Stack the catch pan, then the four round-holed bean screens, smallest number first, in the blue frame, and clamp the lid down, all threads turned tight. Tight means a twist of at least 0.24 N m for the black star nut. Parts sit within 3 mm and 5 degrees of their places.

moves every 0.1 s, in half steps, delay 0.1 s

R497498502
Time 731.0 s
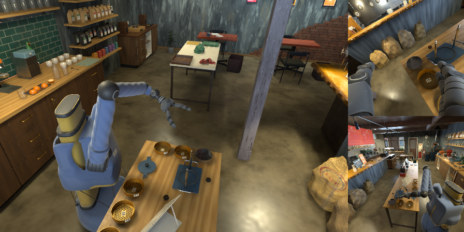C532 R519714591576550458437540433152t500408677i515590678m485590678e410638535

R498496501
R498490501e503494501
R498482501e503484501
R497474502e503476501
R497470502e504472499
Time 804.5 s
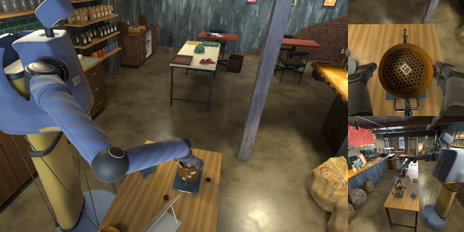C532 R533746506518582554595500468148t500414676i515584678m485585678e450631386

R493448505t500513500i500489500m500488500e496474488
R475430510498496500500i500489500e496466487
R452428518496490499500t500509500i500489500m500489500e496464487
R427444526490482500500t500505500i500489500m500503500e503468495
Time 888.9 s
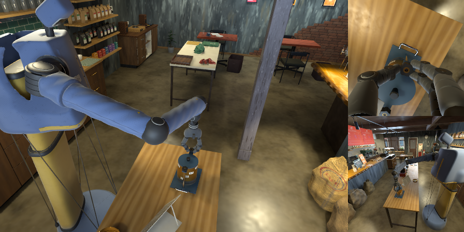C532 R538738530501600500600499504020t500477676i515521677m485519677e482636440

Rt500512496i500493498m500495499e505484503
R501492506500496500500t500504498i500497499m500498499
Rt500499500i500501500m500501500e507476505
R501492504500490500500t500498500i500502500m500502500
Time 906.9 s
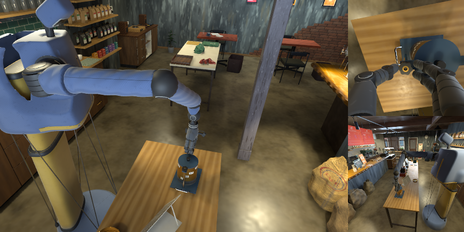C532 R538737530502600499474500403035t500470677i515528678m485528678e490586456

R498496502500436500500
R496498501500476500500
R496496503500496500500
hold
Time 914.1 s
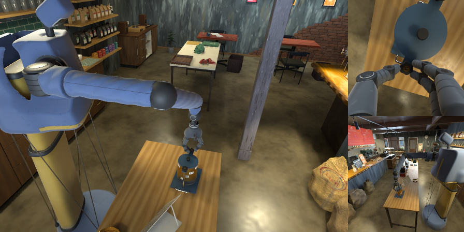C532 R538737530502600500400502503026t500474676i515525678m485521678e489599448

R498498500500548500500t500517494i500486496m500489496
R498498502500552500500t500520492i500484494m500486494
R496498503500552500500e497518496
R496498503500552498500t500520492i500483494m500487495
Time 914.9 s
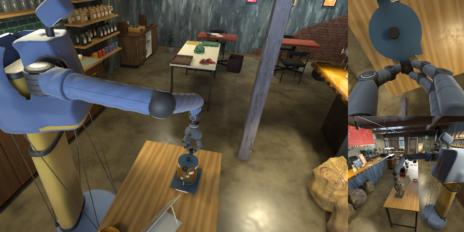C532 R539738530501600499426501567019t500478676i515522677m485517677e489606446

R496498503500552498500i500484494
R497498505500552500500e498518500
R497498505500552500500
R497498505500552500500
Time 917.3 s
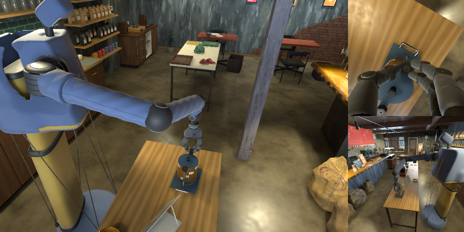C532 R538738529501600499600499508019t500477676i515521677m485516677e486620442

Re503498508
R503496508
hold
Rt500516494i500489497m500493497
Rt500506498i500496499m500497499
R503494508t500499500i500501500m500501500
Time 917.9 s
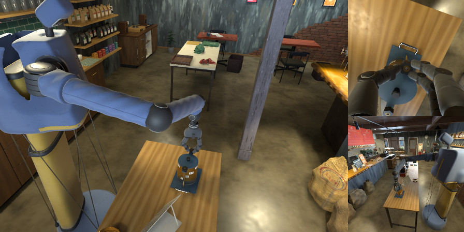C532 R538738529501600499600499499019t500477676i515521677m485517677e486620442

R503494506502496498500t500498500i500502500m500502500
R501494506502488500500t500498500i500504500m500504500
R499496504500456500500t500498500i500505500m500505500
R499496504500420500500t500497499m500509500
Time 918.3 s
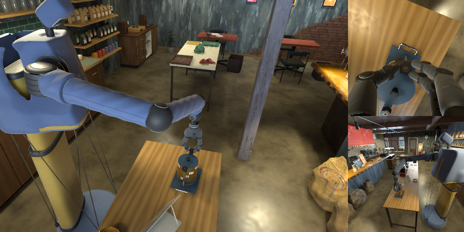C532 R538737530501600500600499506026t500472677i515523677m485519677e486620442

R498496502500402500500t500497500i500503501m500510501e505474507
R498496500498400502500t500497500m500506501
R498494502498400502500t500499501e506466513
R496498503500400502500i500501500
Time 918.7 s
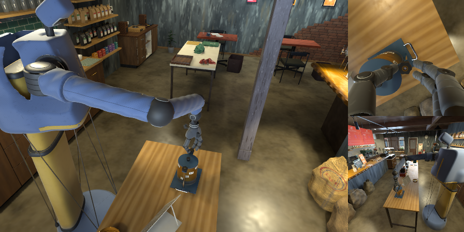C532 R538737530501600499565500576037t500469677i515527678m485529678e488612444

R498496500500400502500t500502500e506468513
R498498500500400502500
R498496502500400500500
R496498503498400502500e508468521
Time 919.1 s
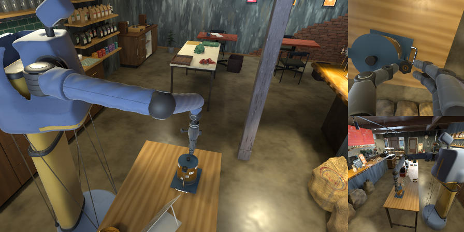C532 R539737530501600500505500600035t500470677i515528678m485529678e488607445

R498496502498400502500
R496496503498398502500e508464523
R498494500500424500500
R498496500500464500500
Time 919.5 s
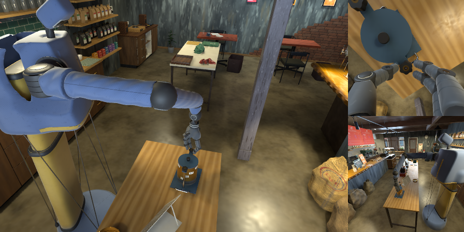C532 R539737530501600499433501575035t500470677i515528678m485529678e490597450

hold
hold
Rt500501500i500499500m500499500
R496500501t500509500i500490500m500491500
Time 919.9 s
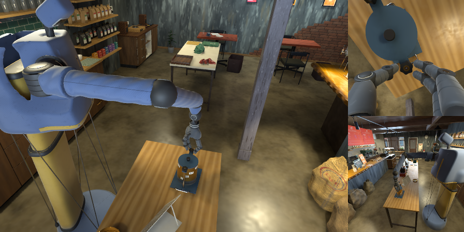C532 R539737530500600499430501572035t500470677i515528678m485529678e490597450

R496500499500502500500t500503499i500498499m500498499
Rt500509497i500492498m500493498
R496498501500506500500t500499500i500499500m500495500
R496498503500518500500i500501501m500497501
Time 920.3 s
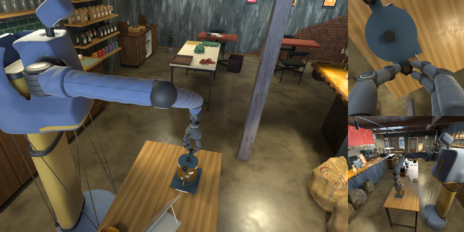C532 R538738529500600499432501573024t500476676i515522677m485523677e490598450

R498496502500530498500t500505499i500497499m500498499
R498498502500540498500t500515495i500490497m500493497
R498498500500548500500t500516494i500488496m500492496
R496496503500550500500t500516494i500488496m500492497e502518500
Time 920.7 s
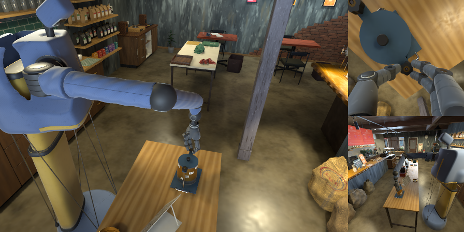C532 R538738529500600499451501587021t500477676i515522678m485520677e489600448

R496496503498552498500t500517493i500486495m500491497
R496496503498552498500t500517493i500485495
R496496503500550498500t500518492i500485494m500490496
R498496502500550498500t500520491i500483494m500488496
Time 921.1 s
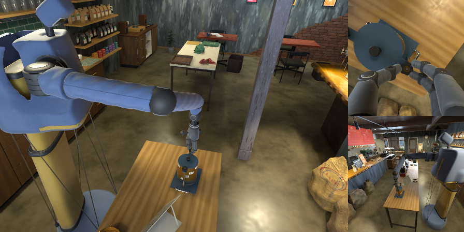C532 R538738529500600498487502599020t500478676i515522677m485519676e489604447

R498496502500552498500
R499496504500552500500e500520502
R499496504500552500500
R499496504500550498500
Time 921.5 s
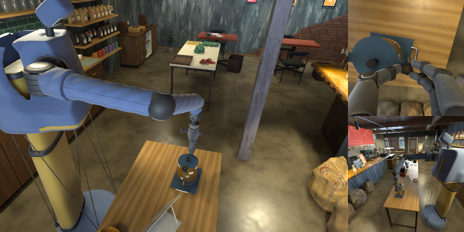C532 R538738529500600499525501597019t500478675i515521677m485518676e488608445

R498496502498552498500m500490497
R498496502498552498500e498518500
R497496505500550500500
R497496505500538500500
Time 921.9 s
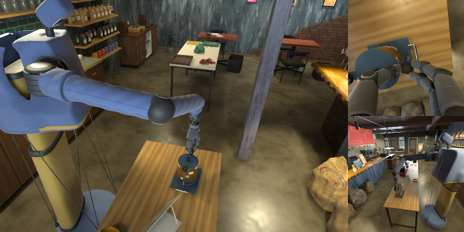C532 R538738529500600498559501581018t500478675i515521677m485517676e488612444

R497496507500526500500
R497496507500520498500
R498496502500496500500
hold
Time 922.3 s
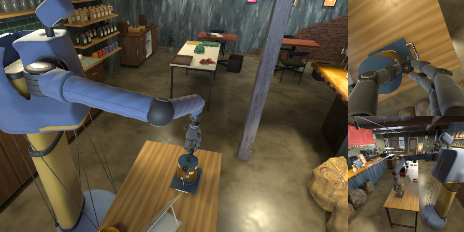C532 R538738529500600499570501572018t500478675i515522677m485517676e487614443

hold
Rt500521491i500483494m500493497
hold
Rt500515494i500488496m500495498
Rt500504499i500496499m500498500
Rt500499500i500501500m500501500
Rt500498500i500502500m500502500
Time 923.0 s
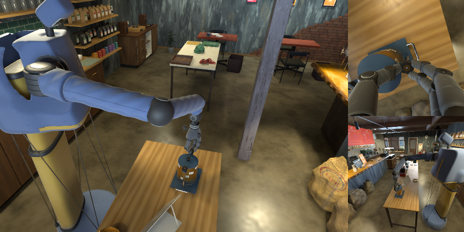C532 R538738529500600499568501573020t500477676i515522678m485517676e487614443

R496498503t500497500i500503500m500503500
Rt500496500i500504500m500506500
Rt500486500i500513500m500516501
Rt500478500i500520500m500524501
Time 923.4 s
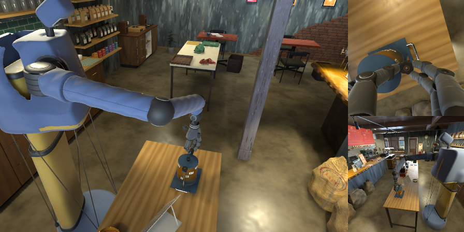C532 R538738529500600499568501573028t500473676i515526678m485522676e487614443

Rt500483500m500521501
Ri500511500m500513501
hold
hold
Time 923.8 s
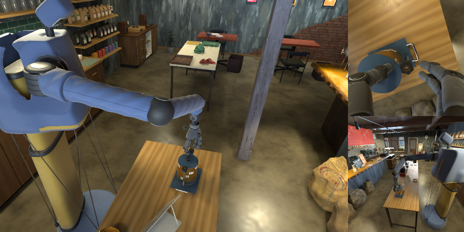C532 R538738529500600499568501573068t500454676i515545678m485545678e487614443

R496492503
R496474501
R496452499e501470494
R488436490502500498500e496450476
R476430480505500493500e485452448
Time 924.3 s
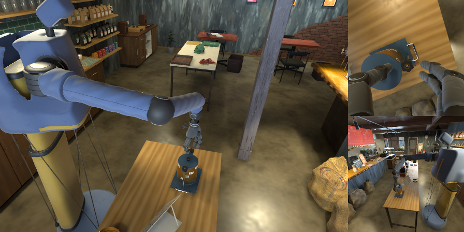C532 R538733528500600499568501573069t500454676i515545678m485545678e487610442

R461440464512500488500e466470404
R450458454519500483500
R444468446521500480500
R442470445521500480500
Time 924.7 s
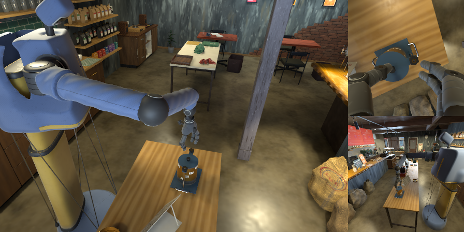C532 R531721522509599507568489573069t500454676i515545678m485545678e480603423

R440472445523500478500
R439474447523500478500
R438474447521500480500e393516372
R445476450519500483500e394514386
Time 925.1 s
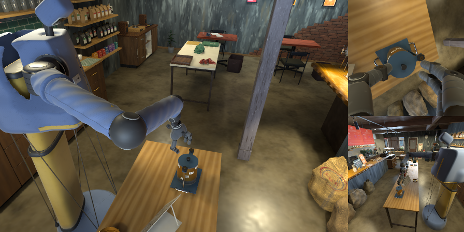C532 R519715510525594522564467569069t500454676i515545678m485545678e462605394

R452478455517500483500e396514402
R462484466514498488500
R472488478511498492500
R484494488507500495500
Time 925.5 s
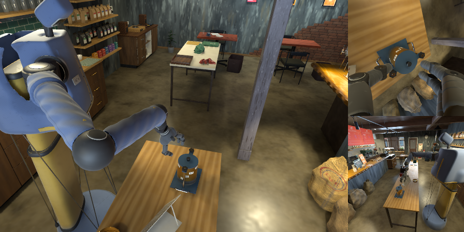C532 R509711501536587533559451564069t500454676i515545678m485545678e442607375

hold
hold
hold
hold
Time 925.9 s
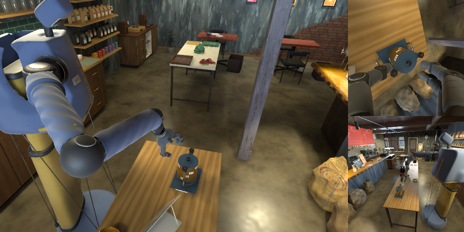C532 R507710499538585536558448563069t500454676i515545678m485545678e437608371

hold
hold
hold
hold
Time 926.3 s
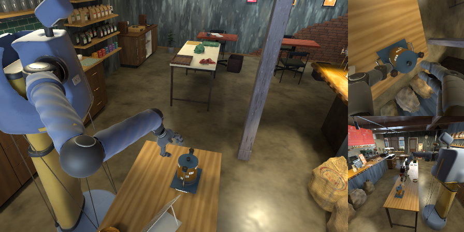C532 R507710499538585536558448563069t500454676i515545678m485545678e436608371

hold
hold
hold
hold
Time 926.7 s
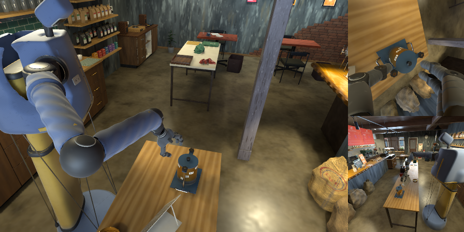C532 R507710499538585536558448563069t500454676i515545678m485545678e436608371

hold
hold
hold
hold
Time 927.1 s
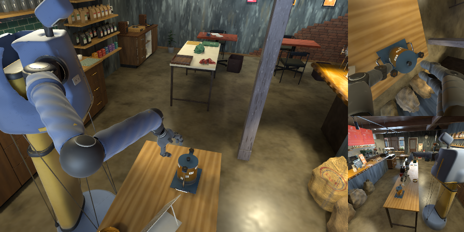C532 R507710499538585536558448563069t500454676i515545678m485545678e436608371

done
